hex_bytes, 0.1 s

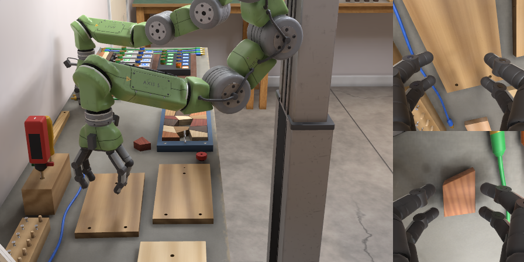R -384 646 1790, 0 100 0, 28 0 96, 57, tips 19 -37 147, 18 36 147, -18 37 147, -18 -37 147. L -214 589 1068, 0 100 0, 96 0 -28, 65, tips 19 40 146, 18 -41 147, -18 -41 147, -18 41 147. Base. Camera 679, 0 40 92, 100 0 0

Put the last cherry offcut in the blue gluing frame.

8038008198008008008A78008008008008008008008008008008008008008008008008008007CE800800800800800800800800800800800800800800800
